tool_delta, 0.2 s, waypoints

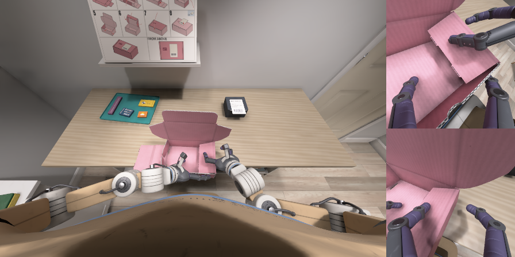R 103 564 250, -27 65 71, 94 2 34, 72, tips 0 -49 146, 0 39 146. L 7 595 178, 56 74 36, 75 -28 -59, 126, tips 0 73 147, 0 -74 147. Base. Head 0 56. Camera 1473, 0 83 56, 100 0 0

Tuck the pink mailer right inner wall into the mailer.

R496503502486499508482t500509500i500488500 L492497505498498495500t500499500i500498499 B500500500
